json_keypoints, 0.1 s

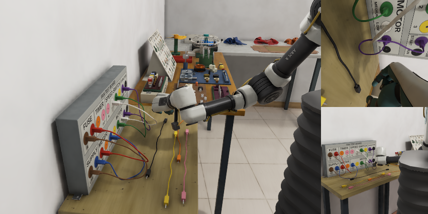R 332 -597 50, -48 -59 -65, 78 -63 0, 13, tips 15 27 124, 15 66 125, 6 44 74, -10 40 66, -21 39 59. Base. Camera 752 303 532, -37 -83 -42, -91 41 0
{"arm": {"points": [389.8, -526.3, 127.6, 319.5, -587.1, 50.0, 344.9, -607.6, 49.9], "thumb": [14.8, 27.3, 124.0], "index": [15.3, 66.3, 125.1], "middle": [6.5, 43.7, 74.0], "ring": [-10.0, 40.1, 65.9], "little": [-21.3, 38.9, 59.3]}, "base": [0.0, 0.0, 0.000]}

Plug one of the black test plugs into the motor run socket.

{"arm": {"points": [388.5, -527.4, 123.5, 318.3, -588.5, 45.9, 343.8, -608.9, 45.9], "thumb": [14.6, 27.1, 124.0], "index": [15.2, 65.9, 125.0], "middle": [5.7, 43.9, 74.3], "ring": [-10.0, 40.1, 65.8], "little": [-20.9, 39.1, 59.1]}}
